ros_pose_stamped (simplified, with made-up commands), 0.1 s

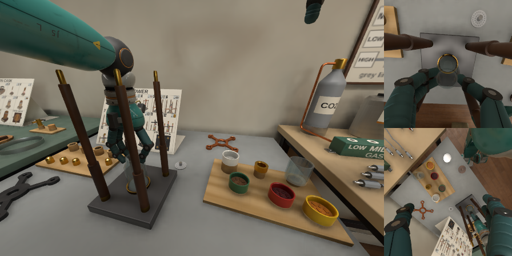R 250 -303 1164, 0 -1 -100, 0 100 -1, 126, tips 0 -75 146, 12 74 147, -12 74 147. L 500 -129 867, 1 0 -100, -81 -59 -1, 32, tips 0 24 145, 12 -25 147, -12 -25 147. Base. Head -41 23. Camera 178 -60 1073, 70 -60 -39, -65 -76 0
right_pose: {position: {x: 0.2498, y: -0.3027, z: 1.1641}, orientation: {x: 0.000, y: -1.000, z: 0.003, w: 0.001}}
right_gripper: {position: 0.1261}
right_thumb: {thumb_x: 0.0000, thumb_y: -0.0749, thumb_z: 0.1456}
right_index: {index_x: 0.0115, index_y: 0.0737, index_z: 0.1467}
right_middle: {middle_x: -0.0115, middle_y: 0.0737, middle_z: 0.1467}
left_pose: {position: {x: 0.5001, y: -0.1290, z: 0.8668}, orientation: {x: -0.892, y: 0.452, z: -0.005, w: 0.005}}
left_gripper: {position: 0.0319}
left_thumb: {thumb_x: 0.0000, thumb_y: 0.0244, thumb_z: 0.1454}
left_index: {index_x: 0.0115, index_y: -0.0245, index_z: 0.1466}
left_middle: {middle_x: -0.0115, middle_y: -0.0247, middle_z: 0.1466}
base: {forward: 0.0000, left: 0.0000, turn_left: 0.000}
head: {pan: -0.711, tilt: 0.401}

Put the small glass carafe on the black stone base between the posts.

right_pose: {position: {x: 0.2498, y: -0.3026, z: 1.1641}, orientation: {x: 0.000, y: -1.000, z: 0.003, w: 0.000}}
right_index: {index_x: 0.0115, index_y: 0.0736, index_z: 0.1468}
right_middle: {middle_x: -0.0115, middle_y: 0.0736, middle_z: 0.1468}
left_pose: {position: {x: 0.5002, y: -0.1290, z: 0.8618}, orientation: {x: -0.892, y: 0.452, z: -0.005, w: 0.005}}
left_gripper: {position: 0.0174}
left_thumb: {thumb_x: 0.0000, thumb_y: 0.0133, thumb_z: 0.1421}
left_index: {index_x: 0.0115, index_y: -0.0157, index_z: 0.1445}
left_middle: {middle_x: -0.0115, middle_y: -0.0158, middle_z: 0.1445}
base: {forward: 0.0001, left: 0.0001, turn_left: 0.000}
